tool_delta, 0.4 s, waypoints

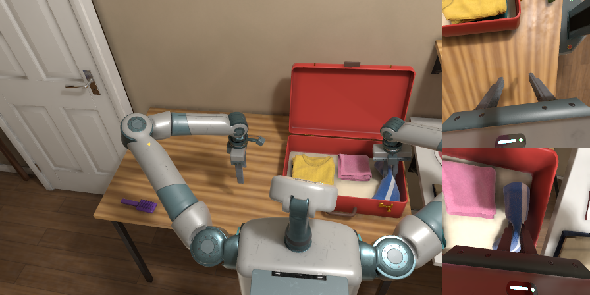R 534 1227 950, 13 99 -3, 97 -14 -22, 19. L -47 1138 953, -1 100 0, -17 0 -99, 70. Base. Camera 2050, -8 72 69, 99 11 0

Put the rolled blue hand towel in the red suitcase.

R501492515500500500498 L500500500
